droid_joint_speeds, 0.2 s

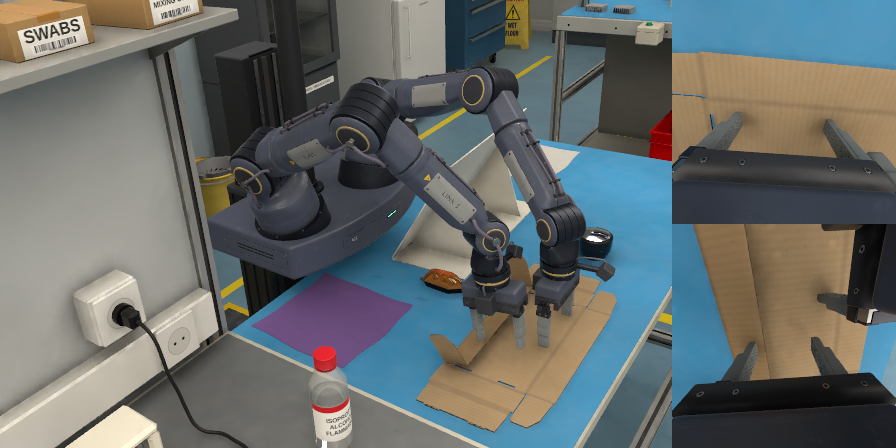R joints -2 62 8 89 -55 34 -41, 538 -105 34, 15 1 -99, 99 4 15, 71. L joints -16 80 -3 55 -22 51 32, 598 13 15, 2 0 -100, 4 -100 0, 109. Torso joints 587. Base. Camera 1031 -1103 880, -59 66 -47, 77 63 -8

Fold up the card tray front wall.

[0.00, 0.00, 0.00, 0.00, 0.00, 0.00, 0.00, 0.36, 0.00, 0.00, 0.00, 0.00, 0.00, 0.00, 0.00, 0.00, 0.000, 0.000, 0.000, 0.00]
